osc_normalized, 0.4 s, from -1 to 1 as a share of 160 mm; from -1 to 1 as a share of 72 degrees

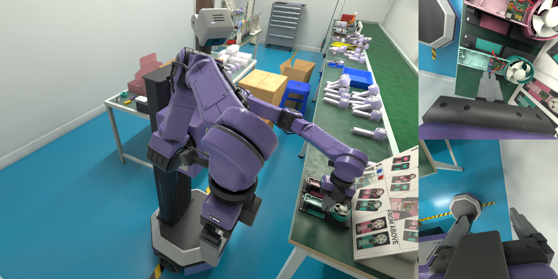R 368 -441 343, 0 0 -100, 0 -100 0, 94. L 594 -7 66, 1 -6 -100, 99 17 1, 2. Base. Camera 433 -645 720, -37 70 -61, 87 50 5

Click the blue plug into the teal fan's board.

[0.000, 0.000, 0.000, 0.000, 0.000, 0.000, -1.00, -0.016, 0.042, -0.006, -0.063, -0.009, -0.067, 1.00, 0.000, 0.000, 0.000]
